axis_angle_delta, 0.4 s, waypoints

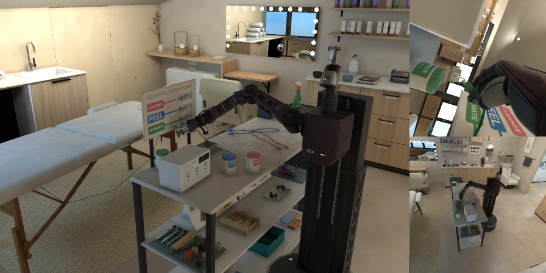R 350 -673 1043, 70 -64 -32, 71 68 18, 8, tips 14 30 104, 19 53 105, 5 49 105, -9 35 47, -18 35 43. Base. Camera 1575 700 1713, -67 -65 -35, -69 72 0

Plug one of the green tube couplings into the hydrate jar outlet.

position: 7.1 -2.5 -0.8; rotation: -0.96 -0.27 -0.03 19.3; gripper: 0.0; thumb: 0.2 2.0 -0.8; index: -0.1 -1.0 -0.3; middle: 0.0 -0.9 -0.5; ring: 0.0 0.0 0.0; little: 0.0 0.0 0.0
base: 0.0 0.0 0.0
